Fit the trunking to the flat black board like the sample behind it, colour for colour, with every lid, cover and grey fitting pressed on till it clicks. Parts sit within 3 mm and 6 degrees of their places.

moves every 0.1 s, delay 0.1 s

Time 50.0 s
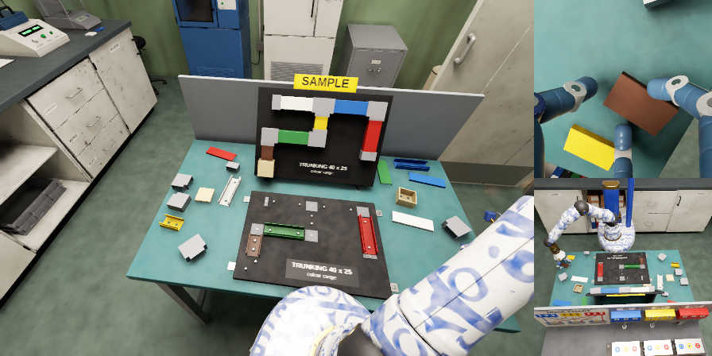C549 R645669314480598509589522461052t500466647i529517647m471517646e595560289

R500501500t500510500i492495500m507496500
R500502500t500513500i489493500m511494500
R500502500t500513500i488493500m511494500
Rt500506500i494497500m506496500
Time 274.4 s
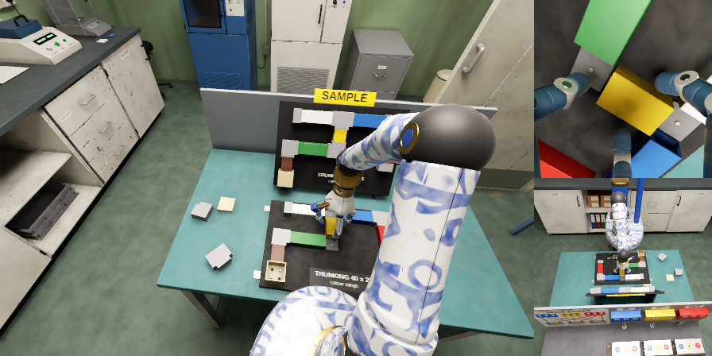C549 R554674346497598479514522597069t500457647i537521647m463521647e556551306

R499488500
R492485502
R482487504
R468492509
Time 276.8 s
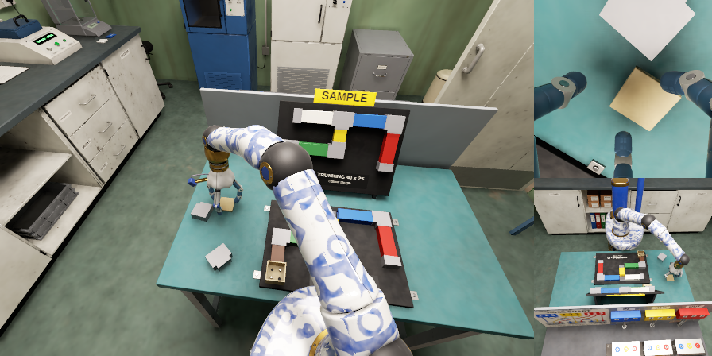C549 R463675370497597477516523596073t500456646i539522646m462523647e510581325

R501499500
R501500500
R501503500
R501507500
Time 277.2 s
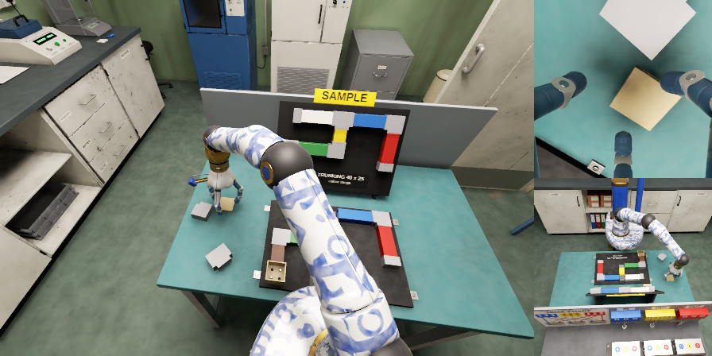C549 R463675370497597478516523596073t500456646i539522646m462523647e510581325

R501509501
R501509500
hold
R500501500
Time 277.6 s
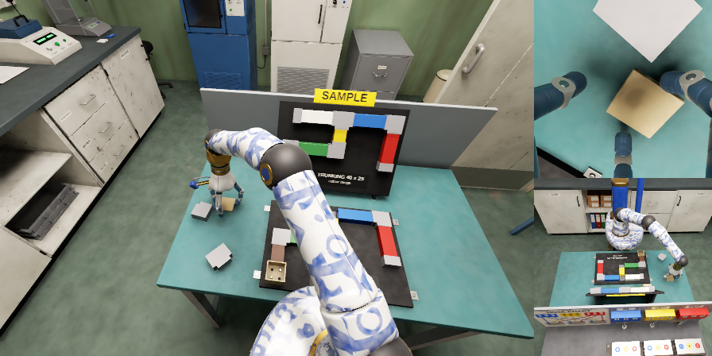C549 R463679370497597477516523596073t500456646i539522646m462523647e510583325

hold
R500500500
Rt500503500i498499500m502498500
R500501500t500508500i493496500m507495500
R500502500t500512500i490494500m510494500
R500502500t500512500i490494500m511494500
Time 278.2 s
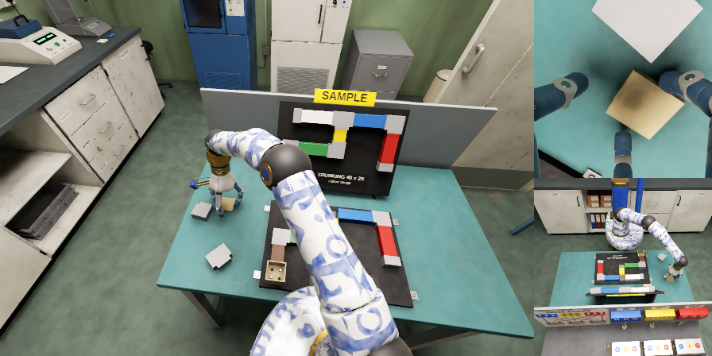C549 R463679370497597478516523596068t500459647i537521646m464521647e510583325

Ri499500500m505498500
Rt500500499i496499499m505499498
Rt500499499i493498498m507498497
hold
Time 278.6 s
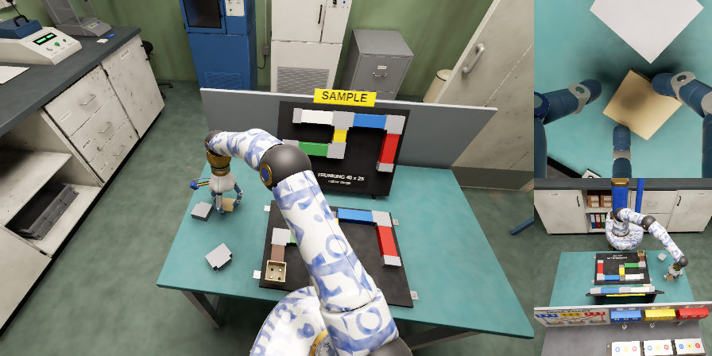C549 R463680370497597478516523596053t500469646i533518646m469517647e510583326

Rt500504499i490496498m510496498
Rt500505499i489496498
Rt500505499i489495498m511496498
Rt500504499i488496497m512496497
Rt500503499i487496497m513496497
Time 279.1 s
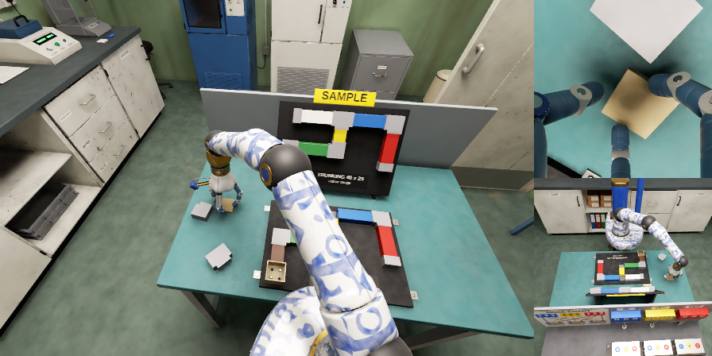C549 R463679370497597478516522596047t500473645i531515646m470514646e510583326

hold
hold
hold
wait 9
R500491499
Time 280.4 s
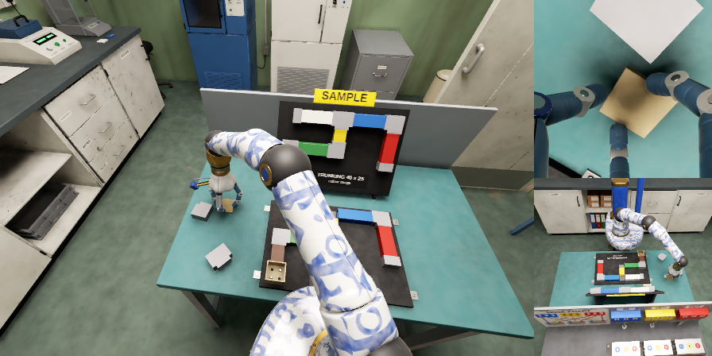C549 R463680370497597478516523596044t500476644i531513646m470512646e510583326

R501481498
R506471493
R512467485
R521472471
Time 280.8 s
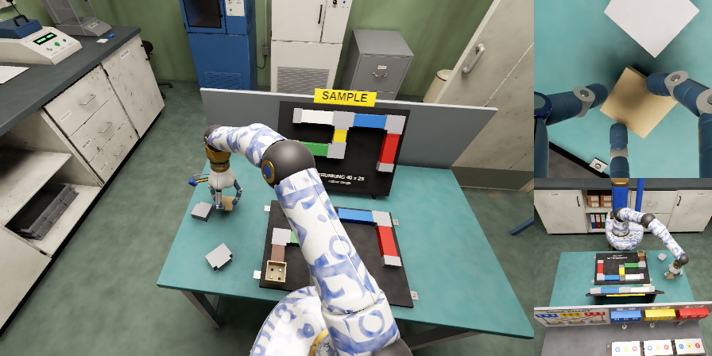C549 R464672369497597478515522596044t500476644i531513646m470512646e512578323

R529482458
R533490452
R534496451
R535499451e523469472
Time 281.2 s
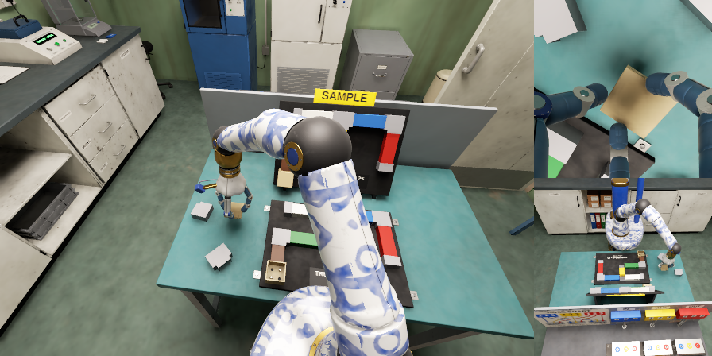C549 R475664353496598479515522596044t500476644i531513646m470512646e521558313

R535500450499500499500e521473471
R535500450e518475469
R534500451499499499500
R531500454
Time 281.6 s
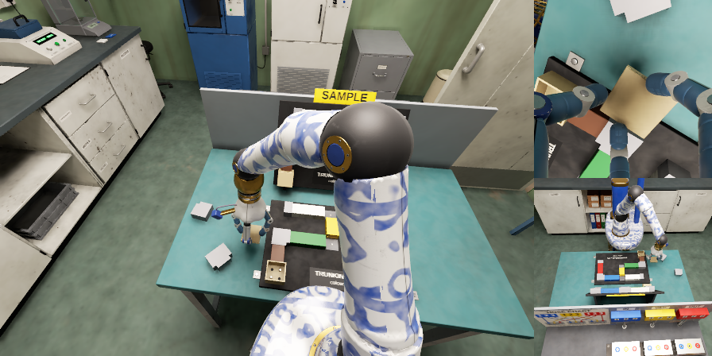C549 R491663331497598479516521596044t500476644i531513646m470512646e530545299

R529500458
R525501465
R519503472
R512507483
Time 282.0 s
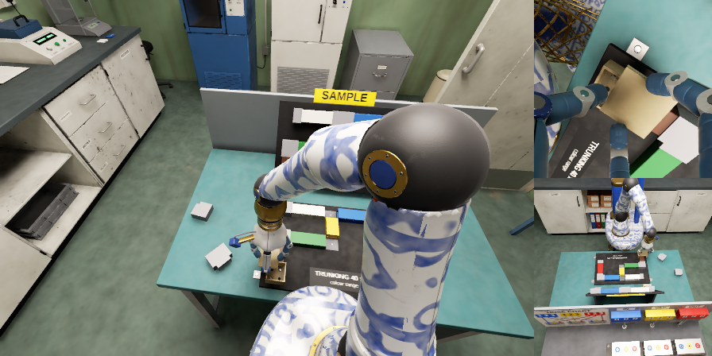C549 R503664313498598479515521597044t500476644i531513646m470512646e535538286

R506510491
R502507497
hold
hold
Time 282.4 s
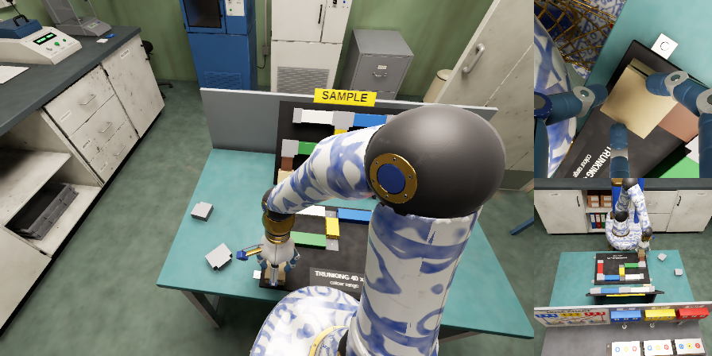C549 R507667308498598478515522596044t500476644i531513646m470512646e535538285

hold
R500500500
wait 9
R502501501498500501500
R503502502495500501500
R502504502
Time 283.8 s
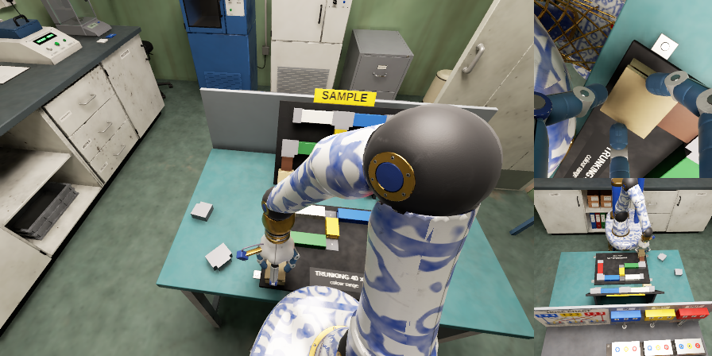C549 R507667308498597477515523596044t500476644i531513646m470512646e535538286

R500505500
R500504499
R500504500
R500507501
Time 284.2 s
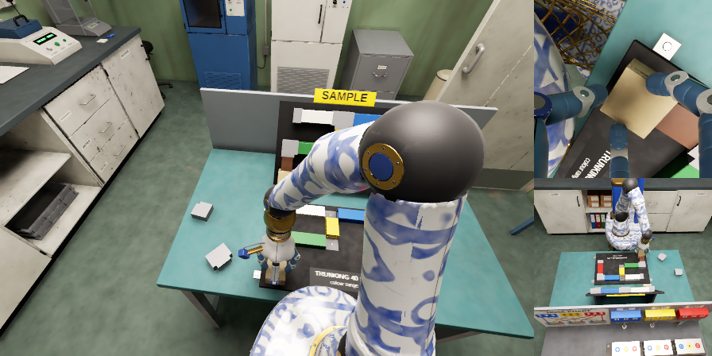C549 R507669308497597474515526595044t500476644i531513646m470512646e535539290

R500510500m513498496
R500513499
R501515498
R501514497
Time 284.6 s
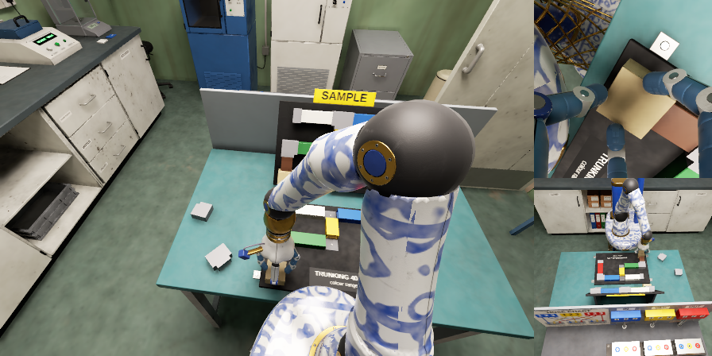C549 R507671309497597475515525596043t500476644i531509644m469509644e535540292

R500511496
R500504496i487504500
R500498496
R500496497
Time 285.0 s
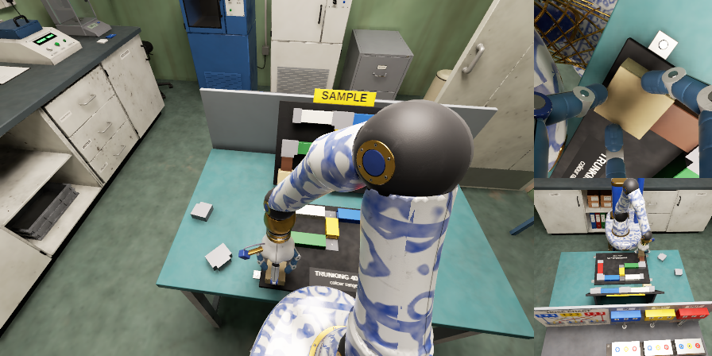C549 R507671309497597475515525596043t500476644i531508644m469508644e535540291

R500495498
Ri487499497
R500498500
hold
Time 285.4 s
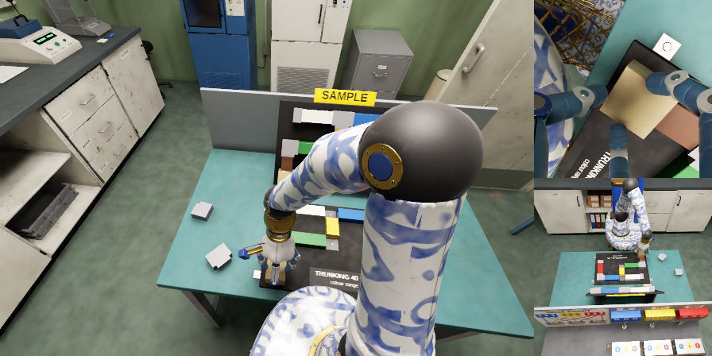C549 R507669308497597474515526595044t500476644i531513646m470512646e535539289

hold
hold
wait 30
R501502500i488497497m512497497
R501504500t500496501i492499498m508499498
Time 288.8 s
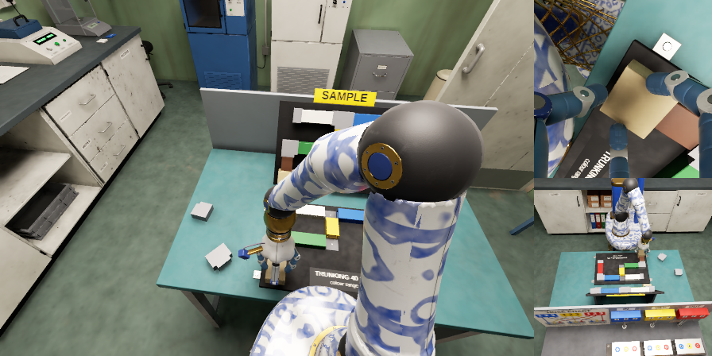C549 R507669308497597474515526595044t500476644i531513646m470512646e535540290

R500502500t500488502i500504500m499504500
Rt500482503i507508501m492508501
R500499500t500484502i508509501m491509501
R500498500i508510501m491510501
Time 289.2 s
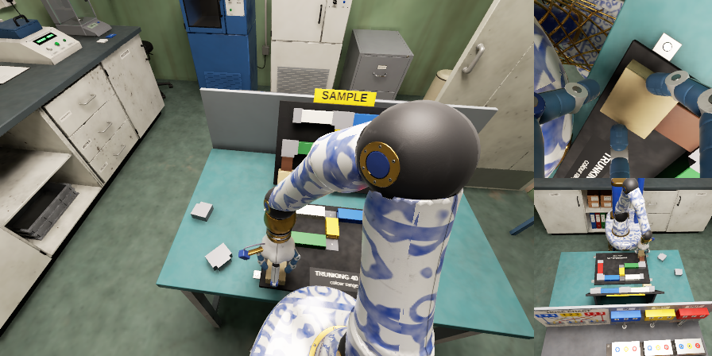C549 R507670308497597474515526595054t500465646i532514646m468514646e535540290

R500493500i503505500m497505500
R499489500t500499500i500502500m500502500
R489492503502501500500
R477497507504503500500
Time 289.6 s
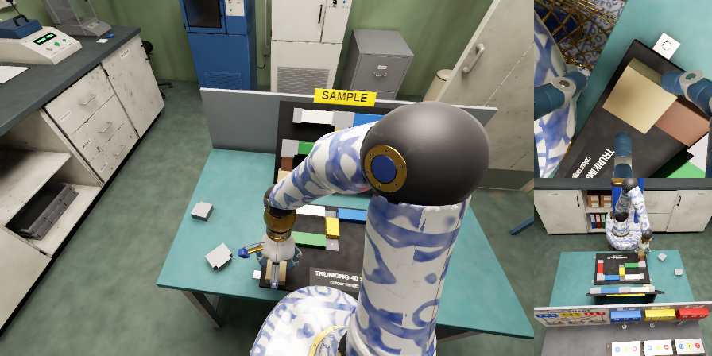C549 R507667308497597474515526595073t500456647i539523647m461523647e536539288

R465499511506505499500
R458499514508506499500
R452499515509506499500
R449500516509507499500
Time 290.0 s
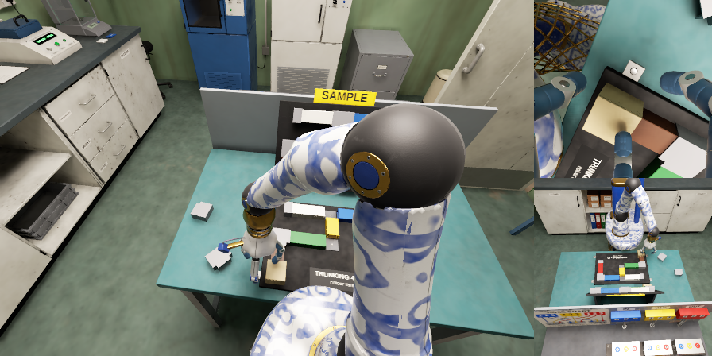C549 R493666313497598483521517596073t500456647i538522647m462522647e530540288

R453500515509507499500
R459501513508506499500
R466504511507504499500
R473509508506503499500
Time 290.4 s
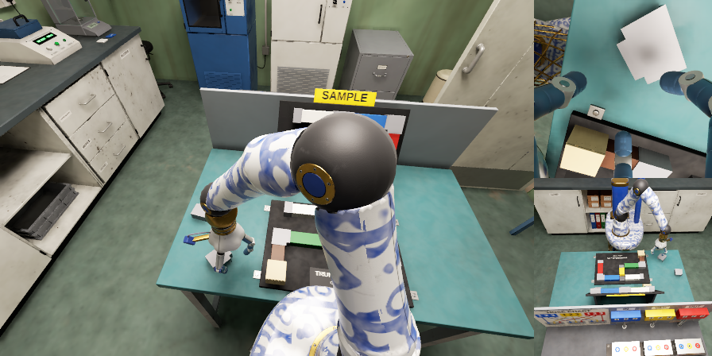C549 R473667320499600495531505595072t500456647i538522647m462522647e518544291

R485512505
R496512502502501500500
R501508501
hold
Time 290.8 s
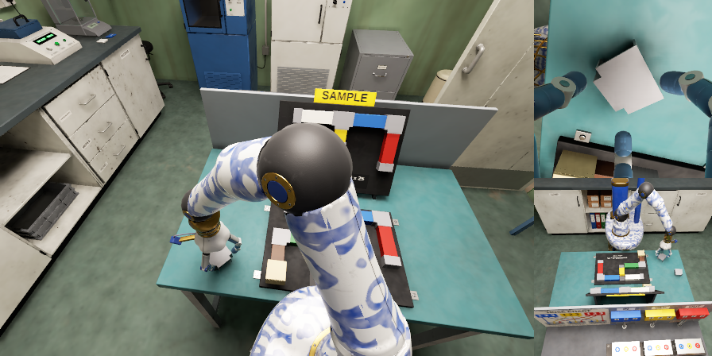C549 R466671322500600500534500594072t500456647i538522647m462522647e511548292

hold
hold
R500503499t500498500i502501500m498501500
R500508499
